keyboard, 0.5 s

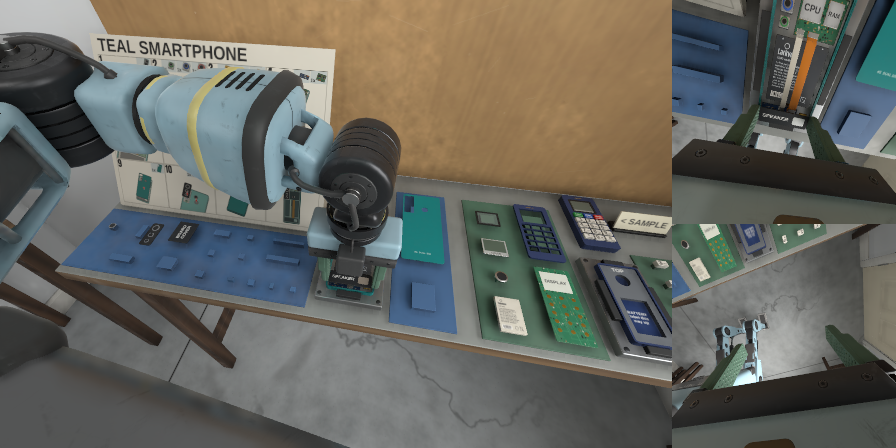R 433 131 -49, 0 100 0, 96 0 -28, 110. L 23 379 216, -1 100 1, 98 1 -17, 66. Base. Head 16 50. Camera 417, 0 77 64, 100 0 0

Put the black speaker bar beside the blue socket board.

L> d1 f3 i1 x2
